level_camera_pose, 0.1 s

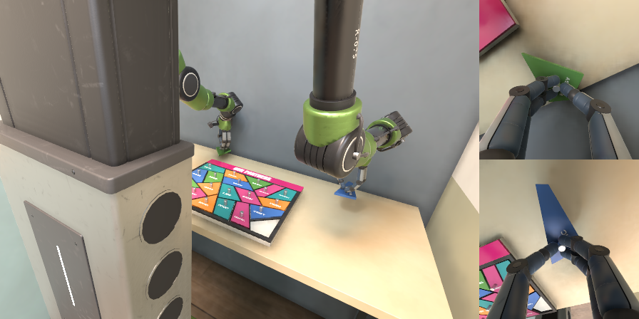R 395 373 702, -1 100 0, 70 0 -71, 0, tips 0 -9 145, 12 8 147, -12 8 147. L -49 412 1105, 0 100 0, -46 0 89, 0, tips 0 9 146, 12 -8 147, -12 -9 147. Base. Camera 1267, 3 40 92, 100 -8 0
R599593425499600500570500429000t500500500i500500500m500500500 L488603526500600500454500589000t500500500i500500500m500500500 B500500500

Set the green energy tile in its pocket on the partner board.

Rt500504499i500497499m500497499 L488602526500600500454500589000t500497499i500502499m500503499
